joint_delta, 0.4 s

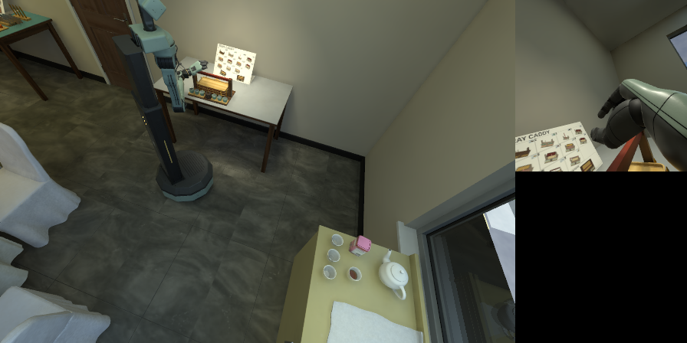R joints -61 2 104 -99 -68 122, 526 343 264, 94 27 -22, 34 -62 71, 13, tips 19 33 148, 20 78 150, 8 52 89, -13 48 80. Torso joints 645. Base. Camera -365 -1428 1303, 43 42 -80, 79 -60 10

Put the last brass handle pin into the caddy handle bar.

R576655439781445205500t500500501i500500500r500500500 B500500500
